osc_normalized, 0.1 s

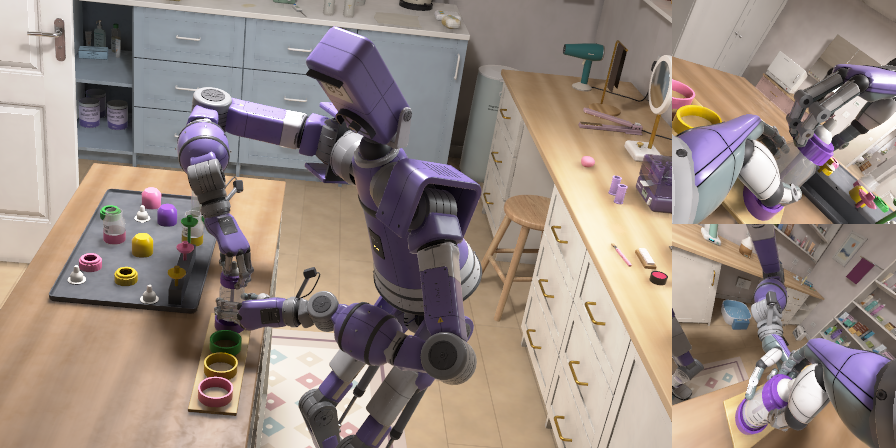R 404 -12 142, 0 -1 -100, -13 99 -1, 47, tips 15 16 124, 24 78 125, 6 79 125, -10 40 64. L 404 -6 79, 16 -94 -31, -99 -17 0, 49, tips 16 -15 124, 24 -79 125, 6 -79 125, -11 -43 56. Base. Camera 1128 1507 1155, -48 -75 -46, -86 49 10

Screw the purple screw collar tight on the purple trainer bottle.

[0.002, 0.000, -0.002, -0.012, 0.001, -0.226, 0.32, 0.003, 0.007, -0.008, 0.000, -0.013, -0.007, 0.000, -0.014, -0.007, 0.000, 0.000, -0.008, 0.000, 0.000, 0.000, 0.000, 0.000, 0.000, 0.29, 0.000, 0.000, 0.000, 0.000, 0.000, 0.000, 0.000, 0.000, 0.000, 0.000, 0.000, 0.000, 0.000, 0.000, 0.000]
